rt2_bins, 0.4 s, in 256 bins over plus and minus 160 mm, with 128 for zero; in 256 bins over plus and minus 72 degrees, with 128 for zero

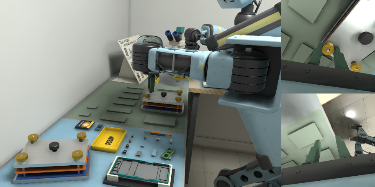R 444 -356 884, 0 0 -100, -99 -14 0, 38. L 533 -78 840, 0 0 -100, -70 72 0, 29. Base. Camera 1 901 1221, 49 -80 -35, -85 -53 3

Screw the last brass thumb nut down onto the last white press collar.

0 128 128 128 128 128 128 167 128 128 128 128 128 132 218 128 128 128
